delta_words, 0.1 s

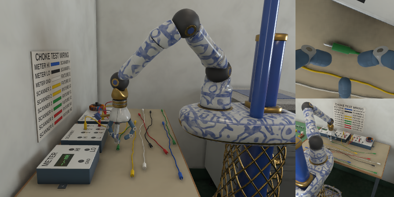R -107 374 883, 0 100 3, 12 -3 99, 38, tips 0 -27 133, 23 13 132, -23 14 132. Base. Camera 1210, 1 21 98, 100 -3 0

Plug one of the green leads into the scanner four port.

R left 1 down 4 near 1 tipaway 0 open 1t500500500i500500500m500500500 B500500500
